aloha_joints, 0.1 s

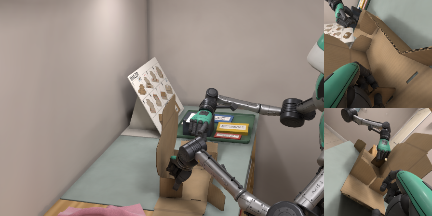R joints 50 41 -23 74 108 -86 -79, 558 -218 57, 8 42 -90, 3 91 42, 23, tips 16 22 104, 16 76 108, 6 44 74, -10 40 66, -21 39 59. L joints 45 33 -30 101 62 -71 -60, 577 113 35, 43 4 -90, -8 100 0, 0, tips 17 -36 105, 19 -50 107, 6 -45 63, -10 -43 56, -22 -42 51. Torso joints 178. Base. Camera 241 1416 736, 26 -91 -31, -96 -27 -1
[0.785, 0.570, -0.516, 1.763, 1.076, -1.245, -1.046, 0.00, 0.017, -0.036, 0.105, 0.019, -0.050, 0.107, 0.006, -0.045, 0.063, -0.010, -0.043, 0.056, -0.022, -0.042, 0.051, 0.874, 0.721, -0.398, 1.291, 1.877, -1.498, -1.375, 0.24, 0.016, 0.022, 0.104, 0.016, 0.076, 0.108, 0.006, 0.044, 0.074, -0.010, 0.040, 0.066, -0.021, 0.039, 0.059, 0.178, 0.000, 0.000, 0.000]

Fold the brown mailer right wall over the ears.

[0.782, 0.561, -0.526, 1.734, 1.077, -1.237, -1.065, 0.00, 0.021, -0.057, 0.092, 0.024, -0.032, 0.093, 0.006, -0.045, 0.063, -0.010, -0.043, 0.056, -0.021, -0.042, 0.051, 0.869, 0.698, -0.392, 1.283, 1.894, -1.488, -1.375, 0.24, 0.015, 0.021, 0.105, 0.016, 0.076, 0.108, 0.006, 0.044, 0.074, -0.010, 0.040, 0.066, -0.021, 0.039, 0.059, 0.177, 0.000, 0.000, 0.000]
